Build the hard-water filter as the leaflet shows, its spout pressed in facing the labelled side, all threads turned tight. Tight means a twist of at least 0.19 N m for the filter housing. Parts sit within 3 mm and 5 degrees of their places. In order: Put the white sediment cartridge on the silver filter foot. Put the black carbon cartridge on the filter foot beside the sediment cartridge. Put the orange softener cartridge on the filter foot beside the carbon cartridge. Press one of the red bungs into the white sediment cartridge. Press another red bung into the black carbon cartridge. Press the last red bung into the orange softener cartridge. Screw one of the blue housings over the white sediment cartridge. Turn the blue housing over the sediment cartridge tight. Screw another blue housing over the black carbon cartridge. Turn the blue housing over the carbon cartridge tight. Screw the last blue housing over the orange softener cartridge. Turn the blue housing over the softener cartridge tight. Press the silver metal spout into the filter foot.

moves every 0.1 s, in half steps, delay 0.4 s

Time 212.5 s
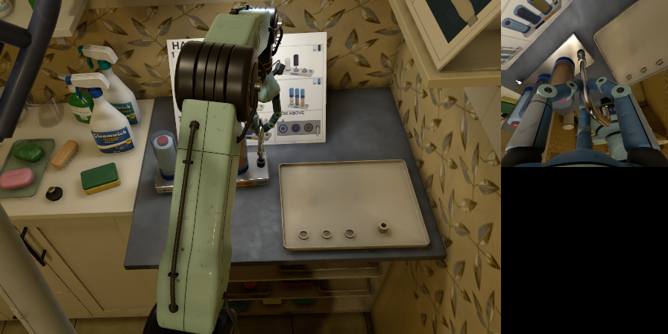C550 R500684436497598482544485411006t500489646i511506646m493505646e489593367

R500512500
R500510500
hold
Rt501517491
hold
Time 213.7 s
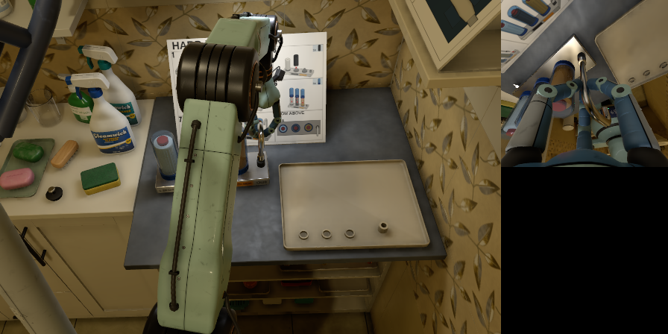C550 R500688437497598482544485411006t500489646i511506646m493504646e490594369

R500520500t501525484
Ri470482475m529483474
hold
hold
R501512502
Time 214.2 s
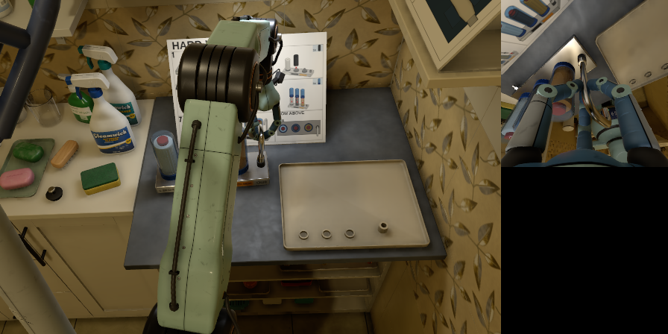C550 R500690436497598482544485411005t500490645i510507646m493505646e490595369

R503506501
R503502501
R501498502
R501496502
hold
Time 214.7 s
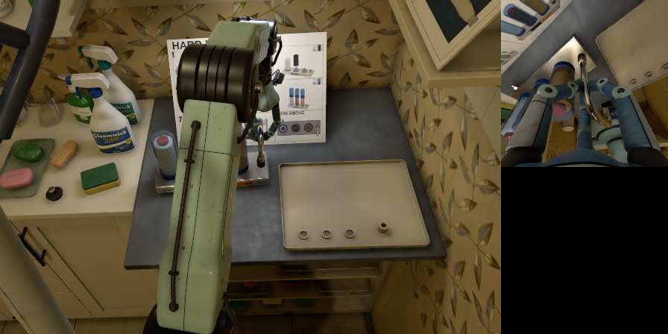C550 R500690436497598482544485411005t500490645i510508646m493505645e490595369

hold
R502498504t500513493i483490489m516490489
R502500504t500500499i499500500m501500500
Rt500498500i502501500m498501500
Rt500496500i503502500m497502500
Rt500489500i509504499m490505499
Rt500483500i516507499m483509499
Ri511505500m483509499
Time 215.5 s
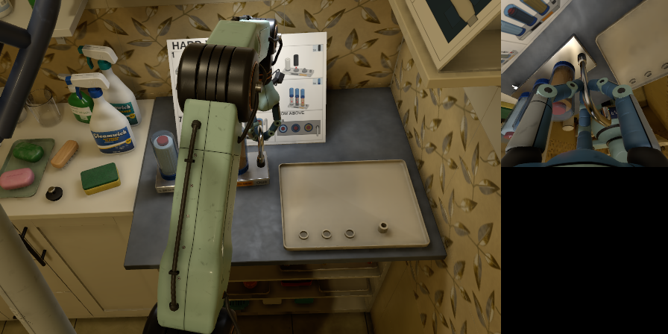C550 R500690436497598482544485411008t500489646i511509647m491506646e490595369

Rt500492501m491505501
Ri501500501m498501501
R500496500
R500486500
R500474500
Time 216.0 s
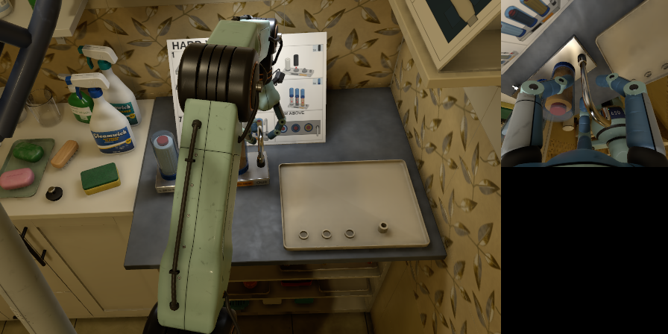C550 R500690437497598482544485411041t500472646i524515646m475515645e490595369

R499460498
R499448498
R501440497
R501436493
R502428481
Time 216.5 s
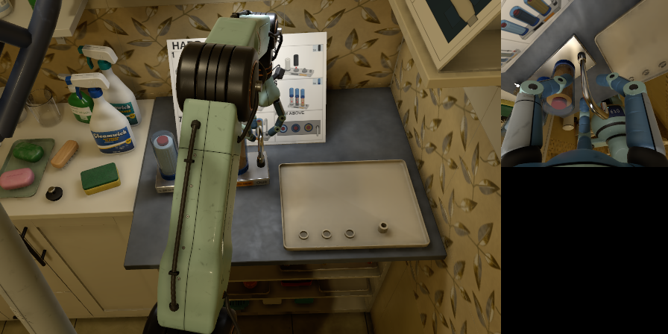C550 R500686437497598482544485411042t500471647i525514647m475515646e489594368

R502420468
R502422463
R503434465
R502460477
R500484487
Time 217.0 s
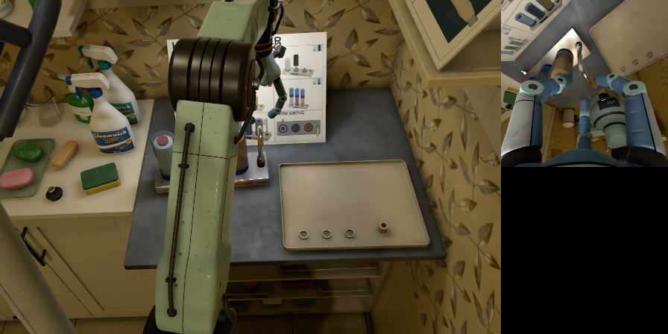C550 R501668434497598482544485411042t500471647i525514647m475515646e489588362

R500500496
hold
hold
hold
hold
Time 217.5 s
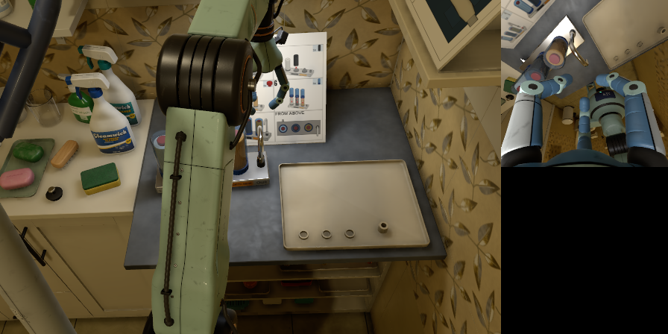C550 R501656427497598482544485411042t500471647i525514647m475515646e488581354

hold
hold
hold
hold
hold
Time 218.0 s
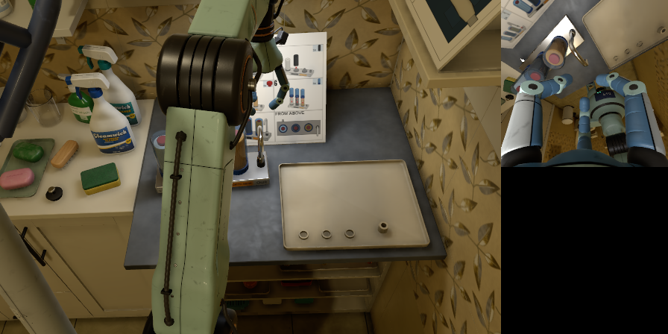C550 R501656427497598482544485411042t500471647i525514647m475515646e488581354

hold
hold
hold
hold
hold
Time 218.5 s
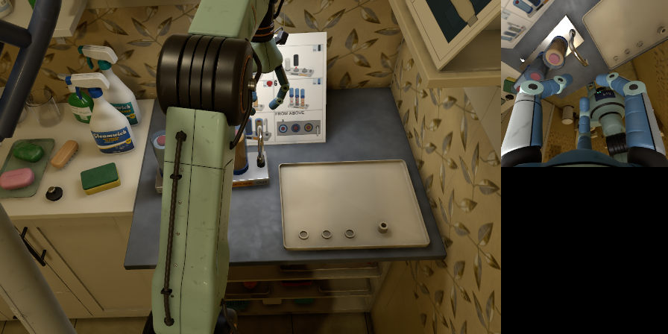C550 R501656427497598482544485411042t500471647i525514647m475515646e488581354

done
